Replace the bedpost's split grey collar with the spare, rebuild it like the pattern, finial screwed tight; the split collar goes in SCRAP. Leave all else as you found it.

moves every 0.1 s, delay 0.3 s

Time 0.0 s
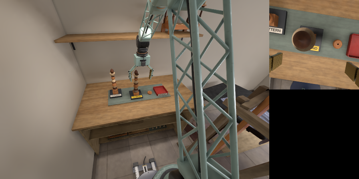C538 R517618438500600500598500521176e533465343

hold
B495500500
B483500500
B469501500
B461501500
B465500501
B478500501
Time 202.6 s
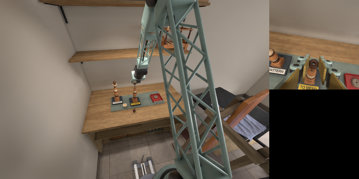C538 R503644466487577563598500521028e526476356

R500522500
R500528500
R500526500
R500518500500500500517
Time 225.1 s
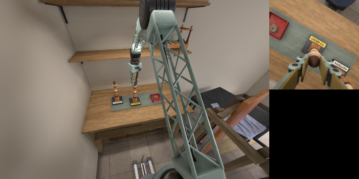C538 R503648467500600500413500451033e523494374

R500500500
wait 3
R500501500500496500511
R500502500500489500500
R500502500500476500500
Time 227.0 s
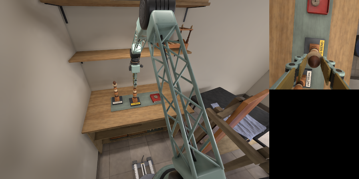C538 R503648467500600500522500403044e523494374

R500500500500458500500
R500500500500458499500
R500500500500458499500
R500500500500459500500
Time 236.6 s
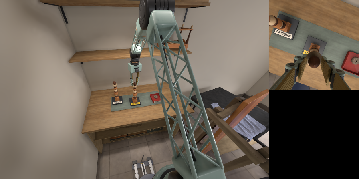C538 R503648467500600500588500547044e523494374

R500500500500458500500
R500500500500458500500
R500500500500458500500
R500500500500458500500
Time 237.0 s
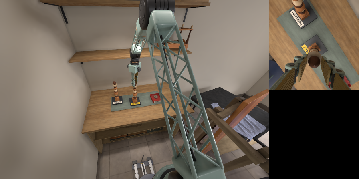C538 R503648467500600500545500589044e523494374

R500500500500458500500
R500500500500458500500
R500500500500458500500
R500500500500458500500
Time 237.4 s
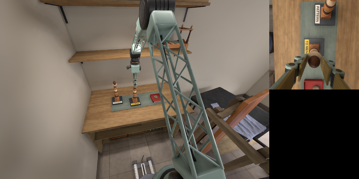C538 R503648467500600500485500599044e523494374

R500500500500458500500
R500500500500459500500
R500500500500459500500
R500500500500461500500
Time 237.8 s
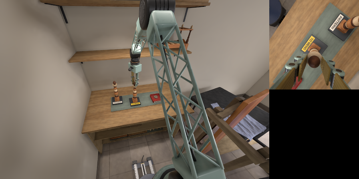C538 R503648467500600500431500572044e523494374

R500500500500464500485
R500500500500477500500
R500500500500495500500
R500500500500516500500
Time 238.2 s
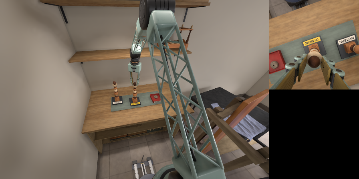C538 R503648467500600500402500521044e523494374

R500500500500532500500
R500500500500540500500
R500500500500542500495
R500500500500542500500
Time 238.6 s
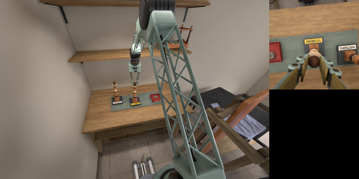C538 R503648467500600500400500510033e523494374

R500500500500542500500
R500500500500542500500
R500500500500542500500
R500500500500542500500
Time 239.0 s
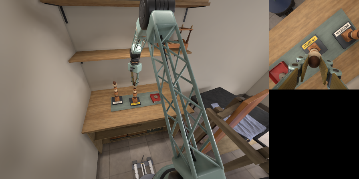C538 R503648467500600500423500564033e523494374

R500500500500542500500
R500500500500542500500
R500500500500542500500
R500500500500542500500
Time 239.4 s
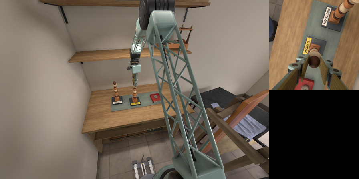C538 R503648467500600500474500596033e523494374

R500500500500542500500
R500500500500542500500
R500501500500542500500
R500501500500542500500
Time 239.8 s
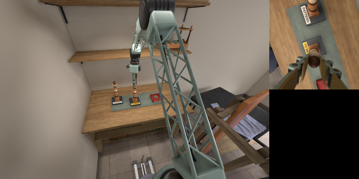C538 R503649467500600500534500594033e523494374

R500501500500542500500
R500501500500542500500
R500501500500542500500
R500501500500542500500
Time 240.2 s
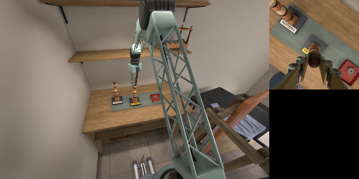C538 R503649467500600500582500557033e523494374

R500501500500542500500
R500501500500542500500
R500501500500542500500
R500501500500542500500
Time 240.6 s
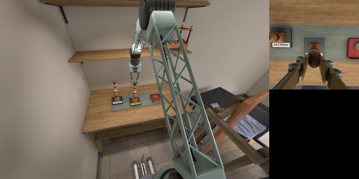C538 R503649467500600500600500500033e523494374

R500501500500542500500
R500501500500542500500
R500501500500542500500
R500501500500542500500
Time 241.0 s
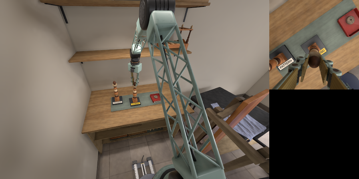C538 R503649467500600500582500442033e523494374

R500501500500542500500
R500501500500542500500
R500501500500542500500
R500501500500542500500
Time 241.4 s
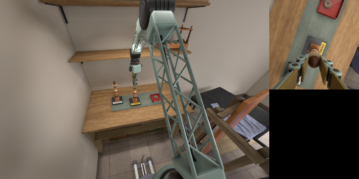C538 R503649467500600500533500406033e523494374

R500501500500542500500
R500501500500542500500
R500501500500542500500
R500501500500541500500
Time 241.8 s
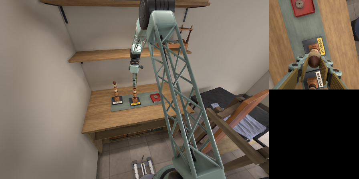C538 R503649467500600500473500404033e523494374

R500501500500538500500
R500501500500531500500
R500501500500517500500
hold
